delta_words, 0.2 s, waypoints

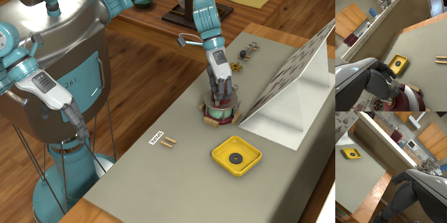R -247 630 640, 0 100 0, 83 0 -55, 96, tips 15 -12 123, 21 106 124, 4 106 125. L 126 810 944, 0 100 0, -43 0 90, 23, tips 15 -28 124, 24 -67 126, 6 -66 125. Base. Camera 944, -2 68 73, 100 3 0

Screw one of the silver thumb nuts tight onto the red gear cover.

R up 1 tipaway 0t500500500 L up 1 ccw 23 open 1t500501500i500501499m501500500 B500500500
